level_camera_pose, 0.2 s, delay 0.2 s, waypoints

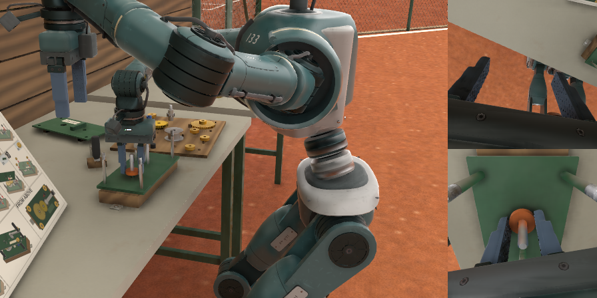R -211 497 1175, 0 100 1, -100 0 4, 31. L -247 242 849, 0 100 0, 6 0 100, 80. Base. Camera 559, 1 35 94, 100 -2 0
R447624544500600501400500504031 L438560462500600500506500600080 B500500500

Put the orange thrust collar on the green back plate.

R447627544500600500400500504022 L438561462500600500506500600080
